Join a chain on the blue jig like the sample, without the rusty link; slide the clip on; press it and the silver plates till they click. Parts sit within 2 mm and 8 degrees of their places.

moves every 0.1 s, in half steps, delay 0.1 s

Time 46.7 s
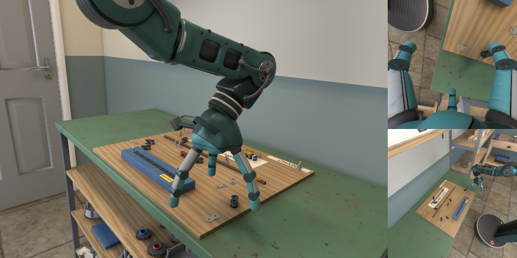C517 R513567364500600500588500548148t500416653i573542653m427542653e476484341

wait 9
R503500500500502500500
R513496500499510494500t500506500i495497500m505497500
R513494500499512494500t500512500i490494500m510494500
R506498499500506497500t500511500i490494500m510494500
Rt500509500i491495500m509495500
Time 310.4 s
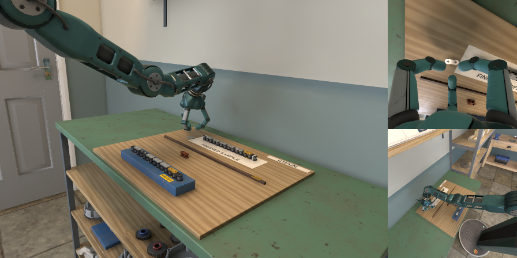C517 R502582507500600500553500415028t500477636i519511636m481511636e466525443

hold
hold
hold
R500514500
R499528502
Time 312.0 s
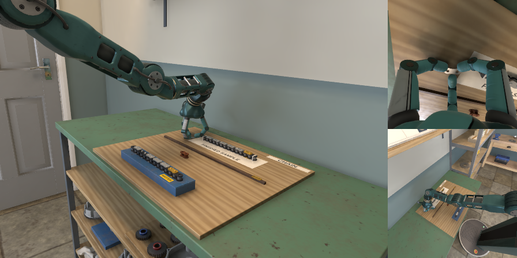C517 R502591507500600500553500415020t500482636i516509636m484509636e467524444

Rt500499499i499499499m501499499
Rt500501498i496498497m504498497
Rt500502497i496498496m504498496
hold
Rt500502499
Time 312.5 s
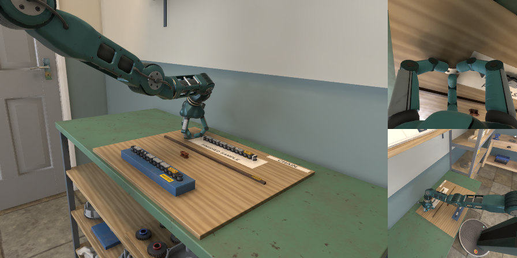C517 R502591507500600500552500415019t500482636i516509636m484509636e467524444

hold
hold
R500498500
R500486500m504498498e500482500
R502466501e500464500
R500452500e500460500
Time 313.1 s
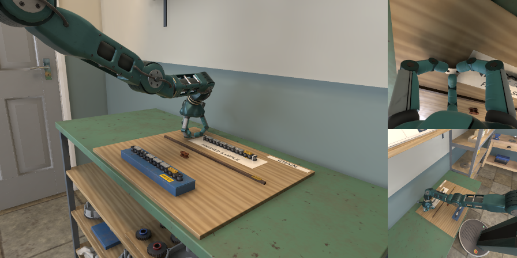C517 R502588507500600500553500415019t500482636i516509636m484509636e467523444

R498448499e498464499
R500454500e498462499
R500464500e500460500
R500478500e502458501
hold
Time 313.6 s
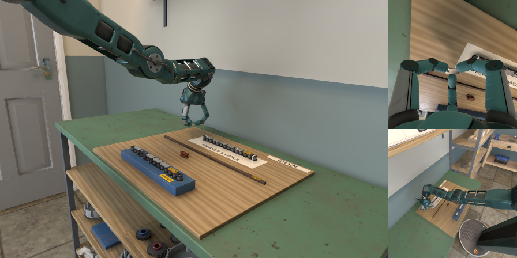C517 R502576507500600500552500415019t500482636i516509636m484509636e467510444

hold
hold
hold
Ri496498498
R498498493
R490496477500502500500
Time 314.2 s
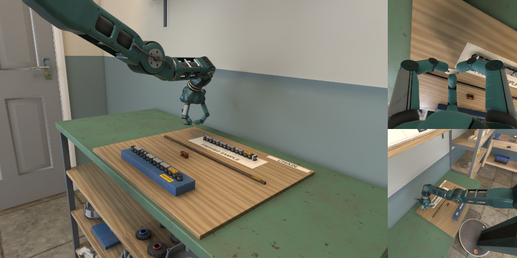C517 R502576507500600500553500415019t500482636i516509636m484509636e467509444

R477496457500504500500
R466498436500506500500
R460502424500508500500
R454504412500510500500
R447502401497510500500
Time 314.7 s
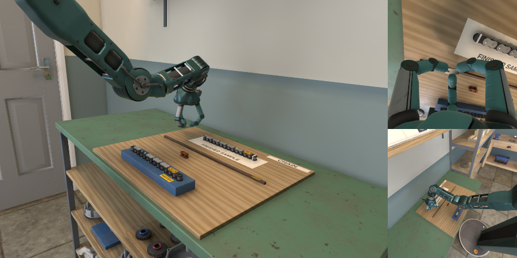C517 R495575494500600501549501413019t500482636i515509636m484509636e458529432

R444502396497512500500
R445504395499514502500i497499498
R445504395499514502500i497499498
R445504395499514502500i497499498
R445504397498516503500i497499498
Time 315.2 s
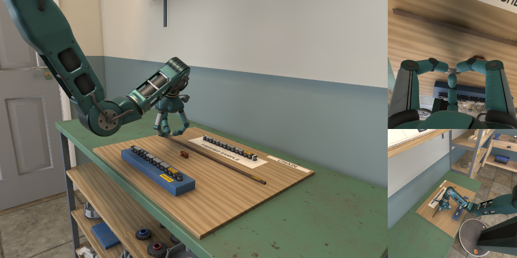C517 R481576466501600501538501408019t500482636i515509636m484509636e441546410

R447502401498516503500i497499498
R455502415497514500500i497499498
R464504429497512500500i497499498
R475506451499510502500i497499498
R486506472499506502500i497499498
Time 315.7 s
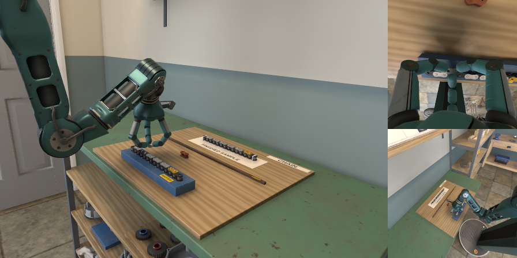C517 R468576441501600501525500403019t500482636i515509636m484509636e424552394

R494504488i497499498m505498497
Ri497499498
Ri497499498
Ri497499499
Ri497499499
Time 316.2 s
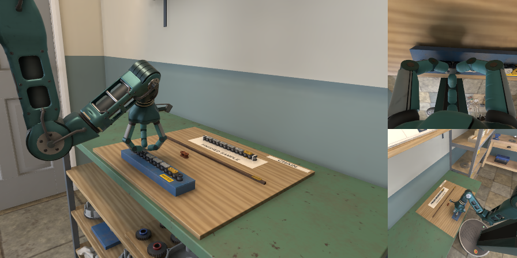C517 R466577437500600500523500403019t500482636i515509636m484509636e420553391

R500502500i497499499
R500504500i497499498
R500508500i497499498
R500508500i497499498
R500508500i497499498
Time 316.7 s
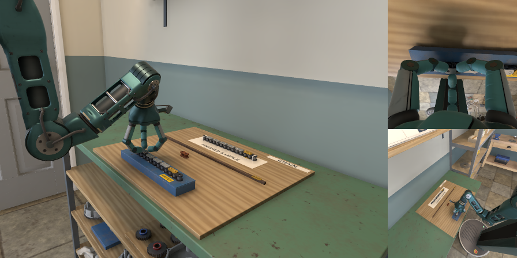C517 R466579437500600500523500403019t500482636i515509636m484509636e420553391

R500506500i497499498
R500504500i497499498
Rt500501499i497499499
Ri499500499m502499499
Rt500499500i501500500m499500500
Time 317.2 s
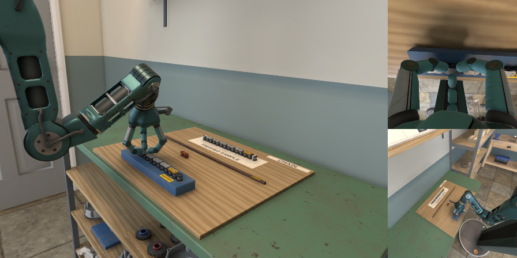C517 R466580437500600500523500403019t500482636i515509636m484509636e420553391

Rm499501500
Rt500498500i502501500m498501500
Rt500498500i502501500
Ri502501500
Rt500498500
hold
Rt500499501
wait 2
R500492500
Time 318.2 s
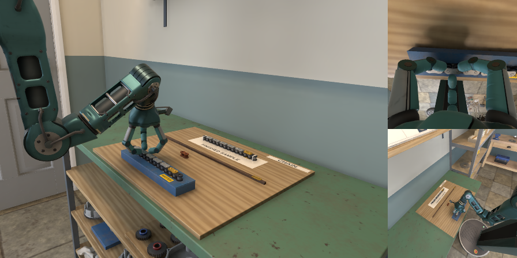C517 R466580437500600500523500403025t500479636i518510636m482510636e419553391

R503484500500502500500t500501500
R522484494500510500500
R551488486498518499500
R583494478498526499500
R609500473498532499500
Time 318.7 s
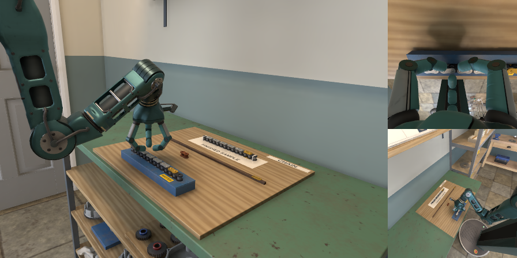C517 R474576435500600500513499401024t500480636i518510636m482510636e426552394

R621502467498532499500
R621502467500530497500
R621500467498526496500
R621500467498524496500
R621500467498522496500
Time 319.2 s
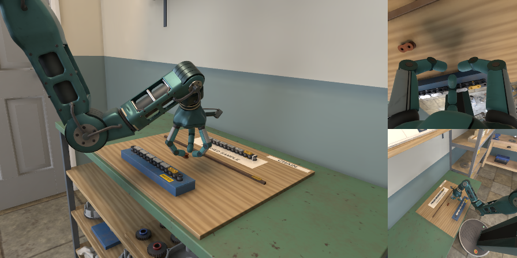C517 R507577427501600498485499401024t500480636i518510636m482510636e448546396

R621500467498518496500
R620498469498516496500
R617498469498516496500
R604504474500512497500
R583510478500508497500
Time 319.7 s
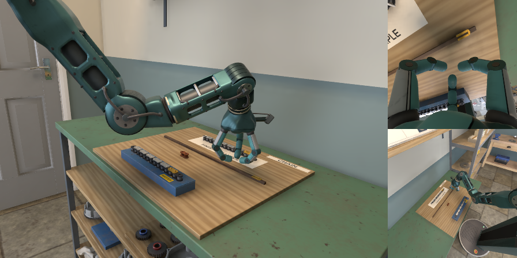C517 R539577418501600497468497405024t500480636i518510636m482510636e471532395

R554516486498506496500
R526522495
R508518499
R502508501501500498500
R499502502
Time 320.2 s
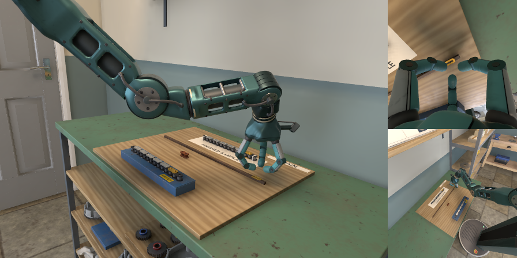C517 R550581415502600496465497406024t500480636i518510636m482510636e476528395

hold
hold
R499510502
R499524502500498500500
R499530502
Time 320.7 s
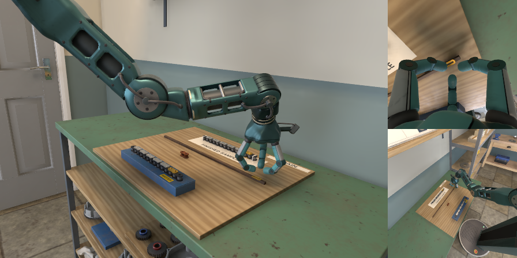C517 R549583416502600497465498406024t500480636i518510636m482510636e476528395

R500528500
R500522500
R500514500
R502508501
hold
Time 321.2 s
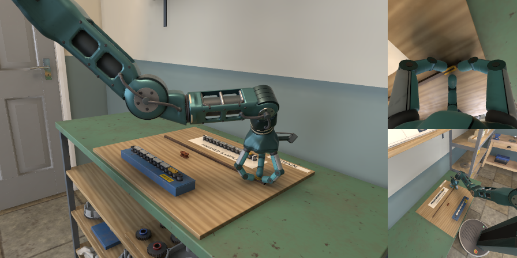C517 R549589416502600497466498406024t500480636i518510636m482510636e476528395

Ri500500501
Rt500501500i499500501m501499500
Rt500505500i496498501m504498500
hold
Rt500504500i496498500m504498500
Rt500504500i496498500m504498500
Rt500501499i498499499m502499499
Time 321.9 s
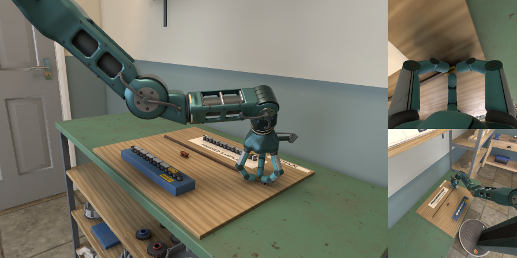C517 R550589416503600497466498406016t500484636i514508636m486508636e476528395

Rt500503498i496498498m504498497
Ri496498498m504498497
R500500500
hold
hold
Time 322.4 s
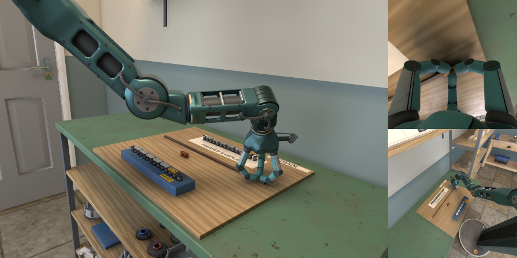C517 R549589416503600497466498406011t500486635i512507635m488507635e476528395

R500492500
R500484500
R500482500
R498480499
R494460498
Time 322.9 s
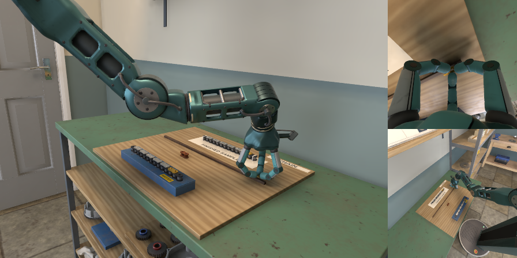C517 R549586416503600497466498406010t500486636i511507635m488507635e476528395

R484442495498500499500
R448454485495500496500
R411476477494500495500
R386490471494498495500
R376498468492498497500
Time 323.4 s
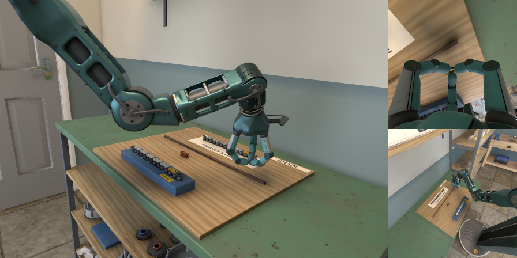C517 R539576413506600494466497406010t500486636i511507635m488507635e466536394

R373502465492500497500
R374502464491502495500
R386502468492502497500
R401500474494500498500
R432504480496500499500
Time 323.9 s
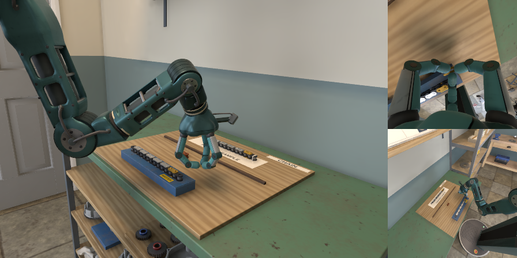C517 R506575403512599488466493406010t500486636i511507635m488507635e436550390

R463512489497502500500
R488512496
hold
R500502500499500502500
hold
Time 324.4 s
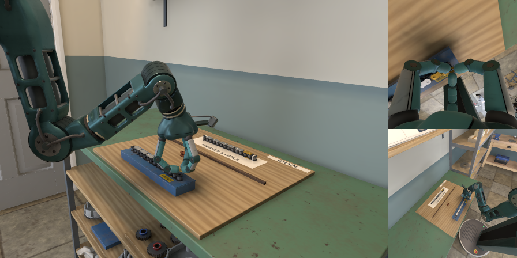C517 R496577400513598486465491407010t500486636i511507635m488507635e426552389

hold
R500504500
R500508500500502500500
R500510500
R500508500
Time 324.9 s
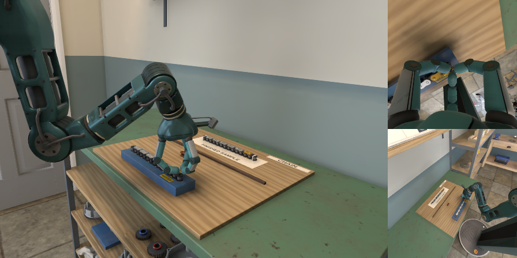C517 R496578400512598485464490407010t500486636i511507635m488507635e425552389

Rt500502499i497498498m502497499
R499502502
R498500503
R496500505
R495500506
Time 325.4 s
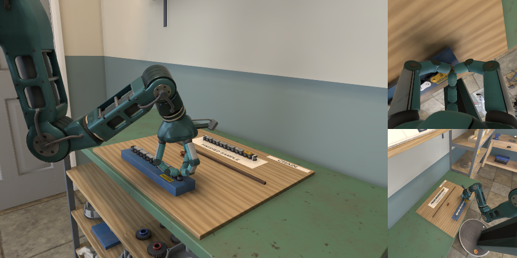C517 R496579400512598485464491407010t500487636i511507635m488507636e425552389

R495500506
R496502505m502497499
Rm502497499
Rm502497499
R500500500m502497498
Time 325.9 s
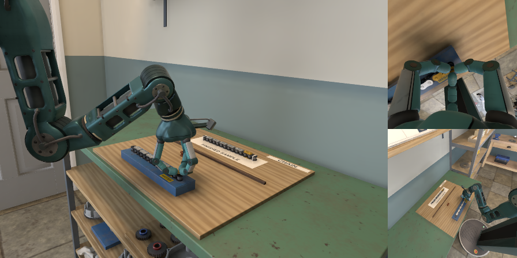C517 R495579401512598485464491407010t500487636i511507635m488507636e424552389

Rm502497498
R499500502503500502500m502497498
R498502503510500507500m502497498
R498502503511500509500m502497498
R496500505510500507500m502497498
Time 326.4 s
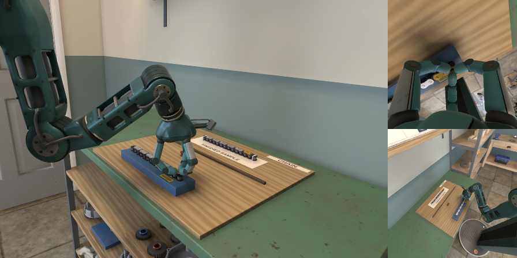C517 R494579402509599489464493407010t500487636i511507635m488507636e425552389

R496498505506500505500m502497498
R496500505m502497498
R496500505m502497498
Rm502497498
Rm502497498
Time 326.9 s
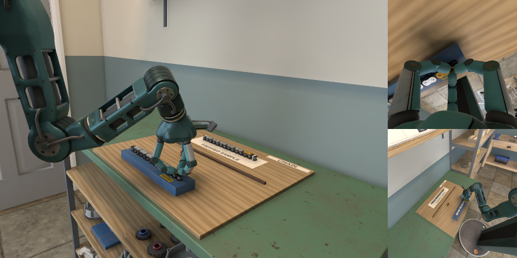C517 R493579403506600493465496407010t500487636i511507635m488507636e426552389

Rm502497498
Rm502497498
R499500502m502497498
R496500505m502497498
R494500508i498498498m502497498
R494500508m502497498
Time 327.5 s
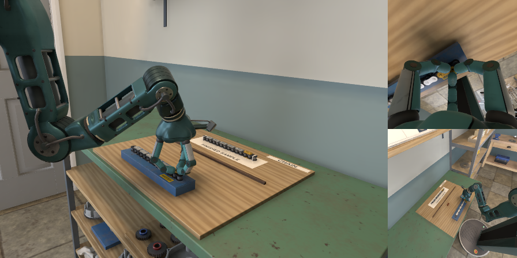C517 R493579404506600493465496407010t500487636i511507635m488507636e425552389

R494500508m502497498
R494500508m502497498
Rm502497498
Rm502497498
R499500502m502497498
Rm502497498
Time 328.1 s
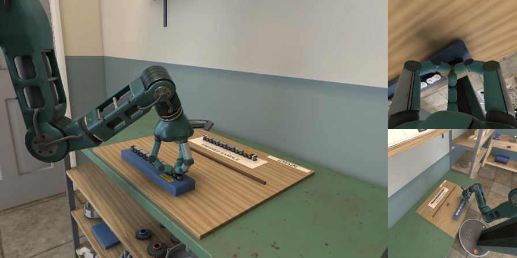C517 R491579405506600493465496407010t500487636i511507635m488507636e424552389

Rm502497498
Rt500501499i499499499m501499499
Rt500499500i501500500m499500500
hold
Rt500498500i502501500m498501500
Rt500497500i503502500m497502500
Rt500495500i504502500m495503500
Rt500495501i504502501m495503501
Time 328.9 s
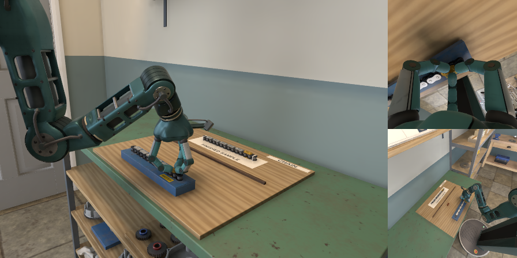C517 R491579406506600493465496407014t500485636i513507635m487507636e424552389

Ri503502501
hold
hold
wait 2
R500494500
R500484500e500484500
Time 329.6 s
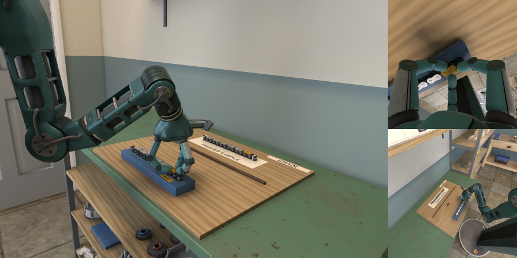C517 R491579406506600493465496407024t500480637i517510636m482510637e424552389

R500470500e497466500
R500458500e500456500
R500448500e504456501
R500448500e504458501
R500454500e503460500
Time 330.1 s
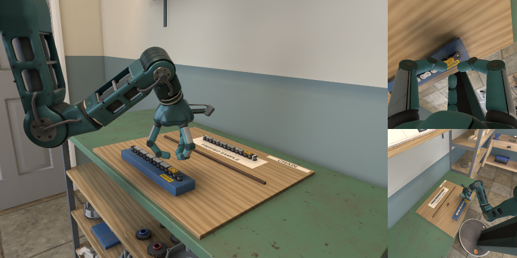C517 R491568406506600493465496407024t500480637i517510636m482510637e425544389

R500462500e500460500
R500462500e500460500
R498462499e497460500
R500458500e500460500
R500460500e500460500
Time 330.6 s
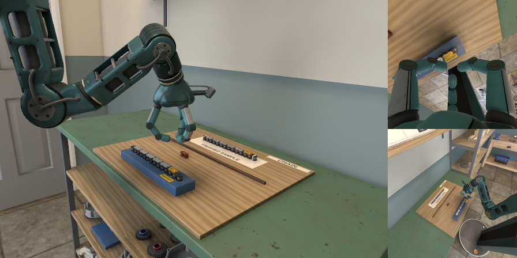C517 R491557405506600493465496407024t500480637i517510636m482510637e425533389

R500462500e498460499
R500470500e493460500
R500482500e493470500
hold
R500500500
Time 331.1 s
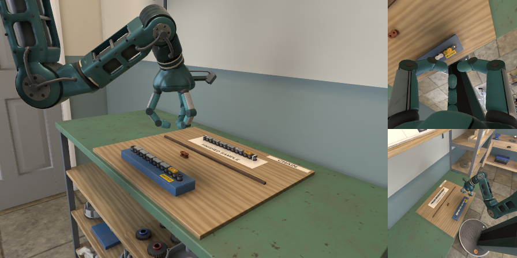C517 R491549405505600493465496407024t500480637i517510636m482510637e424522389

hold
hold
R500526503500484503500t500504500i498499500m503499500
R500558507504466505500t500506500i496498500m504497500
R501578508505454506500
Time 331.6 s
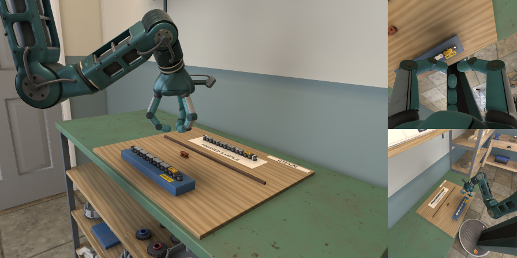C517 R491556406504600495477496403019t500483637i516509636m484509637e424522389

R501586508505448506500t500505500i496498500m505497500
R501578508505454506500t500504500i496498500m505497500
R500562507505464504500t500504500i496498500
R501544506503476502500t500504500i496498500m505497500
R499528502502486501500t500505500i496498500m505497500
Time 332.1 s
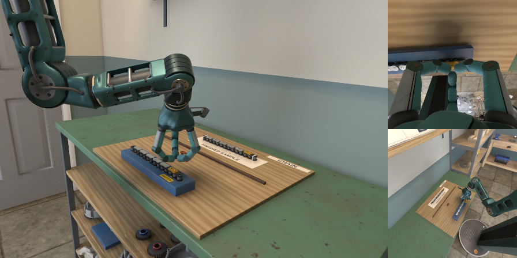C517 R491574408500600499513499401007t500489637i511506636m490506637e427522389

R500512500t500505500i496498500m505497500
R500502500500498500500t500505500i496498500m504498499
Ri495497500m504498499
Rt500503497i497498497m505497496
R500502500t500504497i496498497m506497496
R500514500
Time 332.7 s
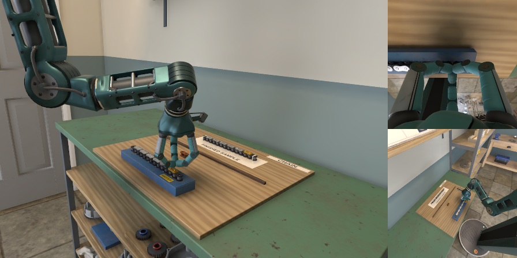C517 R491576408500600500517500402000t500493638i507504637m493504638e428522389

R500526500
R500530500
R500530497t500507496i493496495m509495494
R500532497t500513491i485491487m517490486
R501526498t500518486i478487479m524486478
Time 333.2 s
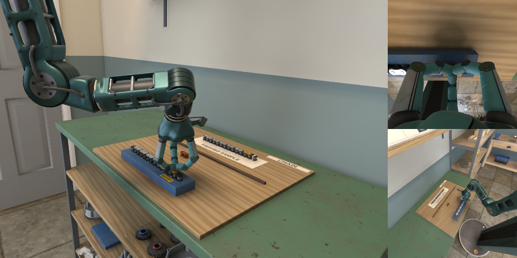C517 R491579408501600500517500402000t500494635i507504635m493504635e429521389

R500502500t500519486i478487479m524486478
R500480500
R502478501
Rt500518484i478487476m524486475
hold
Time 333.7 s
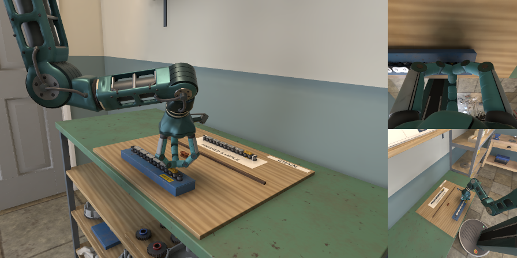C517 R492577409500600500517500402000t500495637i506504636m494503637e428522389

R498498499
R498500503
R481500528
R461502551m523487475
R466512537t500514488i482490482m519489481
